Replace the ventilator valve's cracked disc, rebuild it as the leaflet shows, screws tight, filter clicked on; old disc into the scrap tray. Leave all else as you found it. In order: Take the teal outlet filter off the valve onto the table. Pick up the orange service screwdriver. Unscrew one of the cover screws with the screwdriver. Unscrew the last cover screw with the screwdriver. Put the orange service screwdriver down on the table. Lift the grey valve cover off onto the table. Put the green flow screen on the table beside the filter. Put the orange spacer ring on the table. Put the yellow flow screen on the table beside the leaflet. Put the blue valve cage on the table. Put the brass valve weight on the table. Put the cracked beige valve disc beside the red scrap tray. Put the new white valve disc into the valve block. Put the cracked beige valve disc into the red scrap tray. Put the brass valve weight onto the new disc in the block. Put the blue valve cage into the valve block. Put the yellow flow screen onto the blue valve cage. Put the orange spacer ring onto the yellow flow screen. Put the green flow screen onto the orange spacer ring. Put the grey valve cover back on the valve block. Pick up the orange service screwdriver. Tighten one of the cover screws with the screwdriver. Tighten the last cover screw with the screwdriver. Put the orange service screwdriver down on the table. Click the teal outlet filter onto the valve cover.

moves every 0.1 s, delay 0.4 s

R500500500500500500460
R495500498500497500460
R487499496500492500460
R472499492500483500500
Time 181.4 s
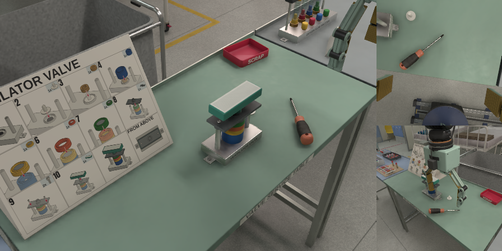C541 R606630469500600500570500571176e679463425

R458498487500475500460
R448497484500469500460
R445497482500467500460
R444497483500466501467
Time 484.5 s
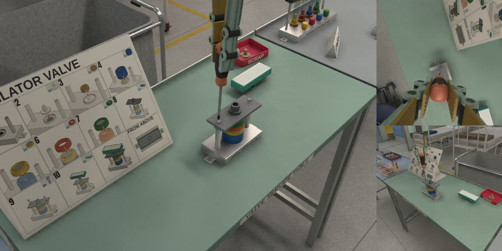C541 R522610435500600500453500588031e633495409

R500499500500457500500
R500500500500457500500
R501500500500457500500
R501500500500457500500
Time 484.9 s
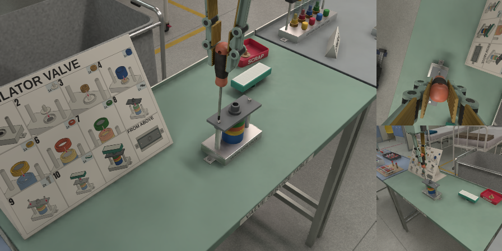C541 R522610435500600500411500545031e633495409

R500500500500457500500
R500499500500457500500
R500503500500468500500
R500507500500485500500
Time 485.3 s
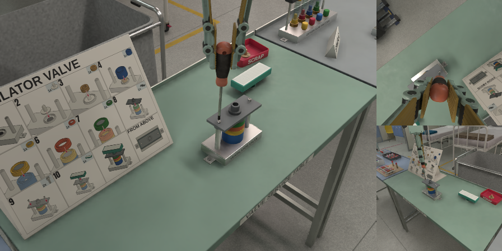C541 R522610435500600500401500484031e633495409

R500508500500507500500
R500505500500527500500
R500504500500540500500
R500504500500544500500
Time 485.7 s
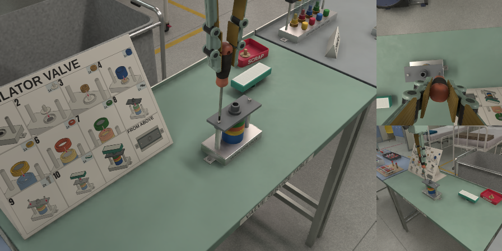C541 R522611435500600500417500444031e633495409

R500504500500544500500
R500504500500543500500
R499504500500544500500
R500504500500545500500
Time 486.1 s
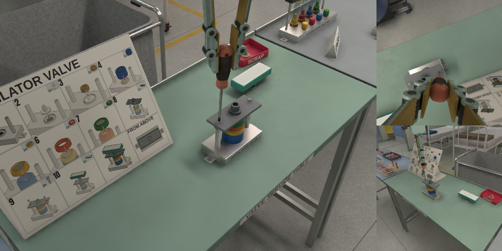C541 R522611435500600500401500488031e633495409

R500504500500544500500
R499504500500544500500
R499504500500544500500
R500504500500544500500
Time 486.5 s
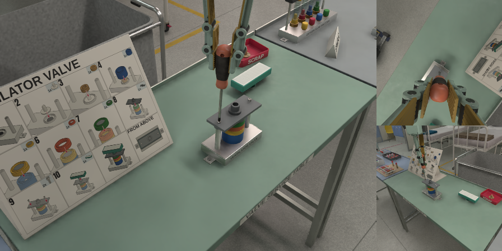C541 R522611435500600500412500547031e633495409

R500504500500544500500
R499504500500544500500
R499504500500544500500
R499504500500545500500
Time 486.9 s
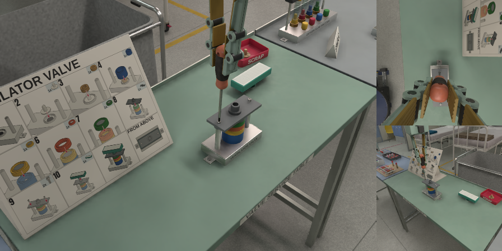C541 R522611435500600500456500590031e633495409

R499504501500545500500
R499504500500544500500
R499504500500544500500
R500504500500544500500
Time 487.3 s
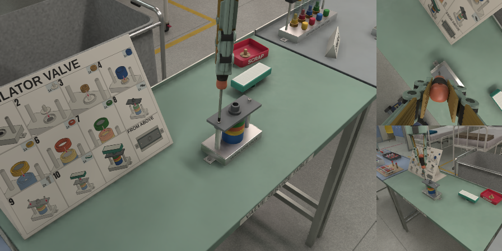C541 R522611434500600500517500599031e633495409

R499504501500544500500
R499504501500545500500
R499504501500545500500
R499504501500545500500
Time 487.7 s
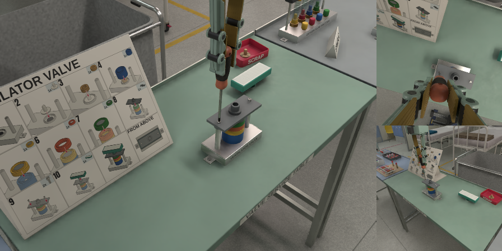C541 R522611434500600500571500571031e633495409

R500504500500545500500
R500504500500546500500
R500504500500546500500
R499504501500546500500
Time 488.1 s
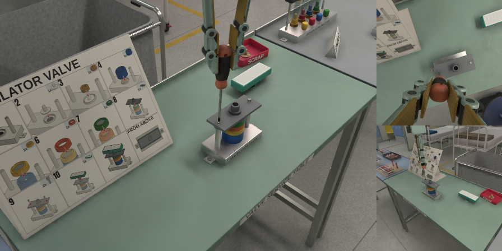C541 R522611435500600500599500517031e633495409

R499504501500546499500
R499504501500547500500
R500504501500547500500
R501504501500539500500
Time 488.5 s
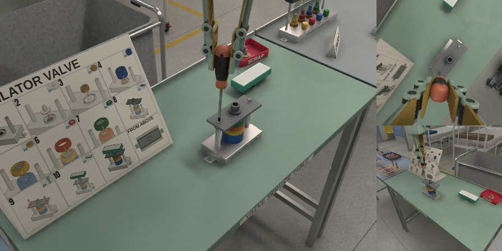C541 R522611435500600500591500457031e633495409

R500504500500523500500
R500504500
hold
hold
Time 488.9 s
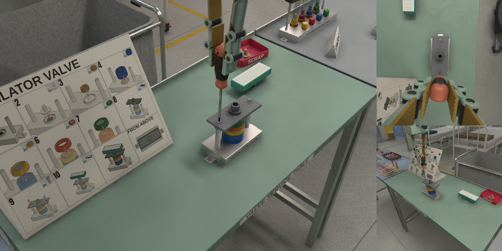C541 R522611435500600500553500415031e633495409

R500499500
R500494500500503500500
R501491501500497500500
R502490502500487500500
